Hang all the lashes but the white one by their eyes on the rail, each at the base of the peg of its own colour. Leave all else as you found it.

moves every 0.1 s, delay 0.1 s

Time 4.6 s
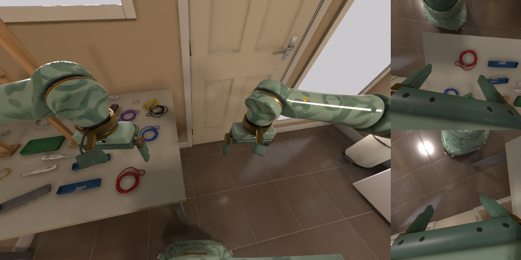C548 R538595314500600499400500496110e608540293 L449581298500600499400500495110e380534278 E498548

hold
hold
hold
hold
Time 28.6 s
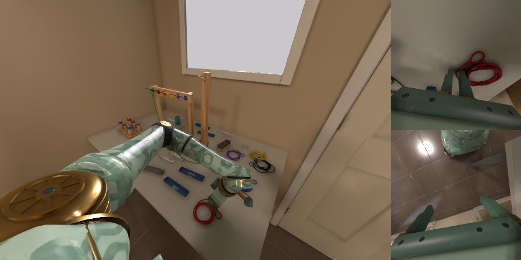C530 R588602251499600500432500573110e617547185 L516630332470593522435497424014e469555346 E548530

hold
hold
hold
L500502497498505498500
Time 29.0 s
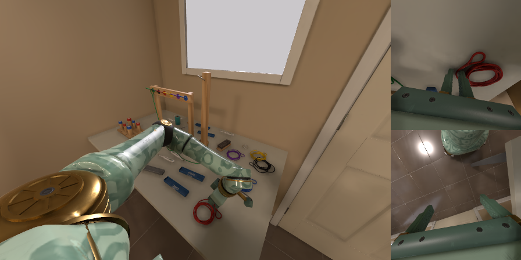C530 R588602251499600500432500573110e617547185 L516630332470593522435497424014e469554346 E548530

L502502495496511496500
L503502492494517494500
L504502490493521493500
L504502489491522493500
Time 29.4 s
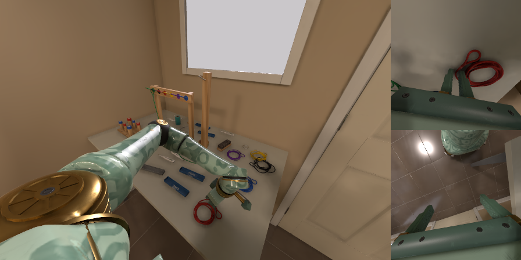C530 R588602251499600500432500573110e617547184 L517630330482596521420499440014e464554347 E548530

L504502490489521493500
L504502491487520493500
L504502492486518494500
L503502494488514495500
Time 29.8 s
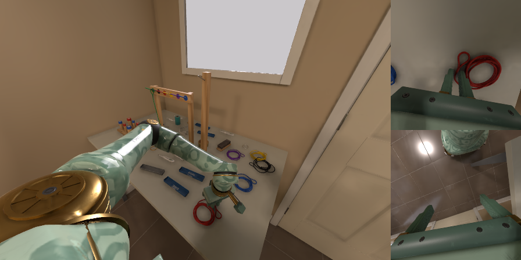C530 R588602251499600500432500573110e617547184 L519630327496600508406499465014e456554347 E548530

L502502496492510496486
L501501497496506498500
hold
hold
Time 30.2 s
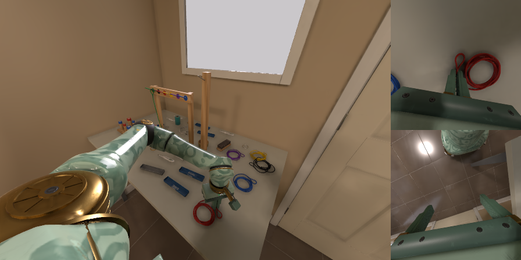C530 R588602251499600500432500573110e617547184 L519630326500600500403500474003e453555347 E548530

L500499500
L500488500
L500476500
L499472500
L499477500
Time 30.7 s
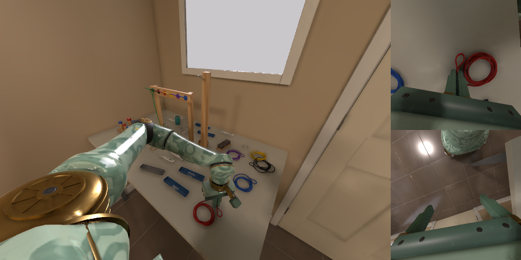C530 R588602251499600500432500573110e617547184 L519624326500600500403500474003e452551347 E548530

L499486500
L500495500
hold
hold
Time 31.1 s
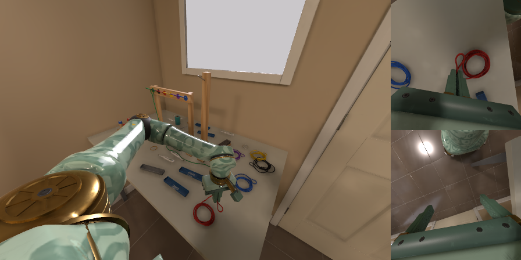C530 R588602251499600500432500573110e617547184 L519620326500600500403500474003e452549348 E548530

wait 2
L491488510500493500500
L482476521501485500500
L472468531501477501500
L467466537501472501500
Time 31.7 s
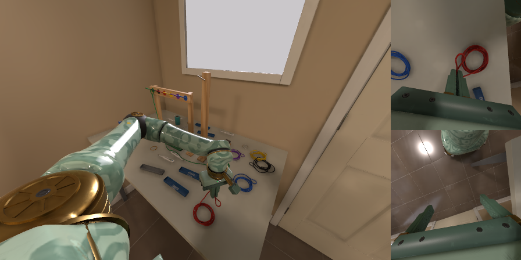C530 R588602251499600500432500573110e617547184 L514613332500600501408500461003e442545347 E548530

L465465540501469500500
L465468539502469499500
L466469538502469497500
L466470537501469495500
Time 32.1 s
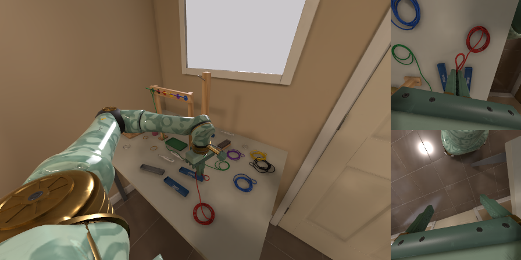C530 R588602251499600500432500573110e617547184 L500599348500600503434502425003e425541342 E548530

L467471536501470493500
L468471535501470492500
L468471535502470491500
L468472534502471489500
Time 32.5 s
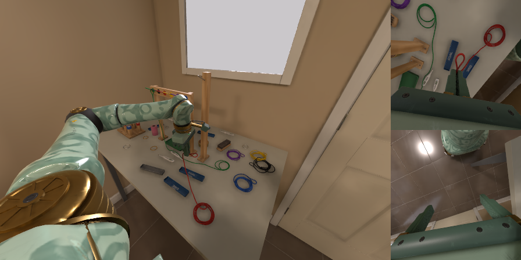C530 R588602251499600500432500573110e617547184 L486587363510599506473508404003e412539334 E548530

L469472534502472487500
L469471534502473486500
L469471534503474485500
L469470534504474484500
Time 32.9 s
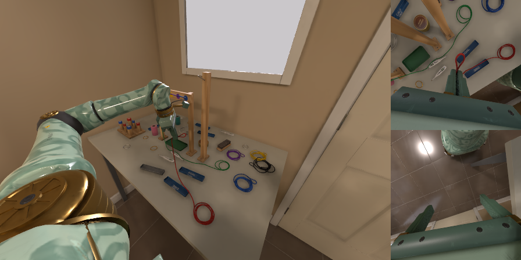C530 R588602251499600500432500573110e617547184 L473575378525596515516512402003e402539326 E548530

L468470534504475483500
L468470533504475481500e486507486
L468469533506477480500e486510484
L467468532508479479500e488511486
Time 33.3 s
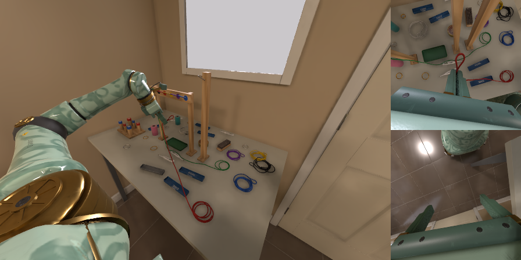C530 R588602251499600500432500573110e617547184 L460562392540586532553507415003e396542320 E548530

L467468529511481479500
L469467527515483479500
L471467524519486480500
L475468522520489481500
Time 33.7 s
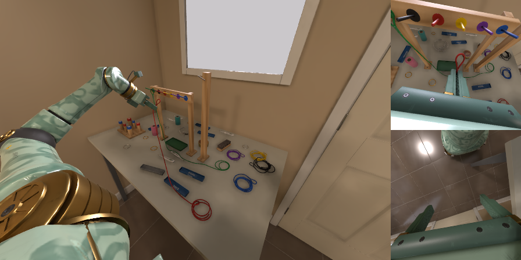C530 R588602251499600500432500573110e617547184 L446549404552563558574501433003e391548312 E548530

L488477522515492487500
L502488521509496493500e505506506
L507495514e506501509
Le503501504
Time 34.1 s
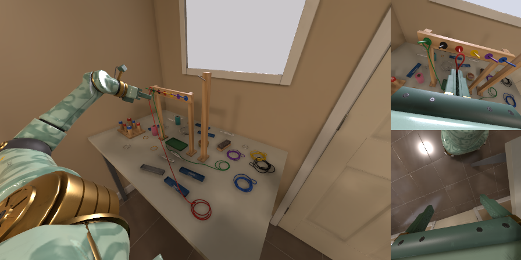C530 R588602251499600500432500573110e617547184 L442541413554543572580499440003e392551313 E548530

hold
L499500499
hold
hold
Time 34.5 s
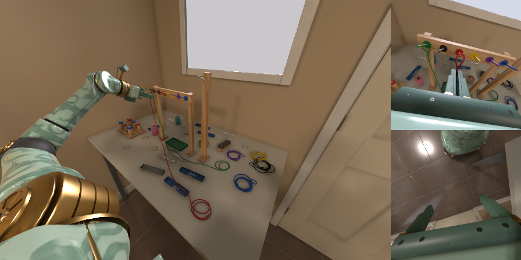C530 R588602251500600500432500573110e617547185 L443541414554542573580500440003e392551313 E548530

hold
hold
hold
hold
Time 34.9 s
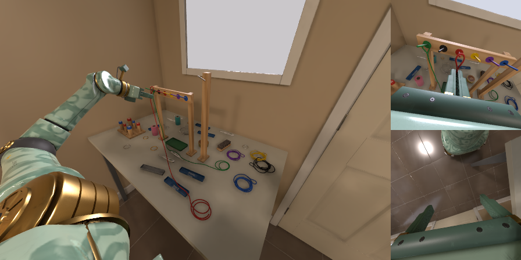C530 R588602251500600500432500573110e617547185 L443541414554542573580500440003e392551313 E548530

hold
hold
hold
hold
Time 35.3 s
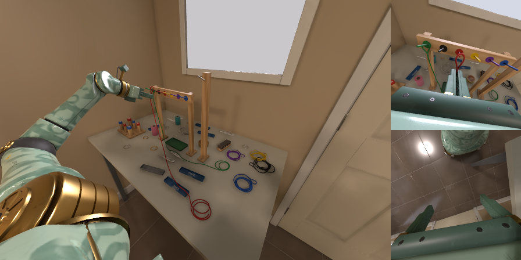C530 R588602251500600500432500573110e617547185 L443541414554542573580500440003e392551313 E548530

hold
hold
hold
hold
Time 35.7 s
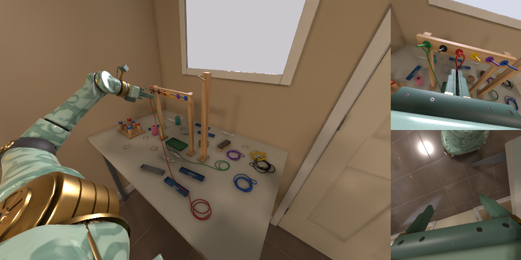C530 R588602251500600500432500573110e617547185 L443541414554542573580500440003e392551313 E548530

hold
L504504505
L509508510
L511508513
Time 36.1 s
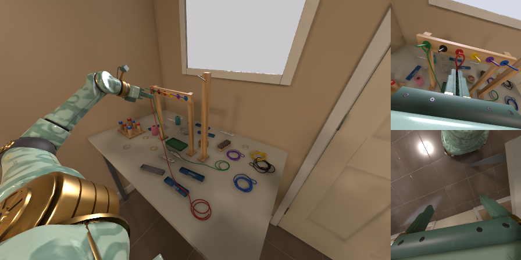C530 R588602251500600500432500573110e617547185 L444542415554542572580500440003e393550315 E548530

L509507512
L508506511
L509507511
L511508514
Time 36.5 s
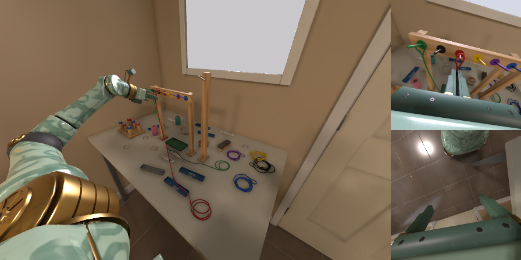C530 R588602251500600500432500573110e617547185 L448545420554543572580500440003e395549317 E548530

L512510515
L509510512
L506509508500499500521
L503505504
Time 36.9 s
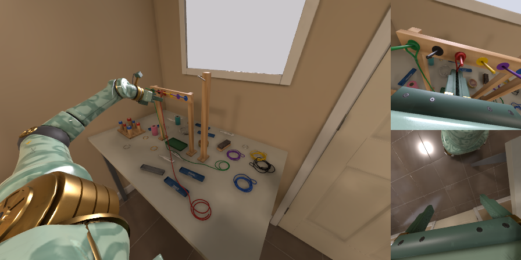C530 R588602251500600500432500573110e617547184 L452550426554543572580500440006e398546321 E548530

hold
hold
hold
hold
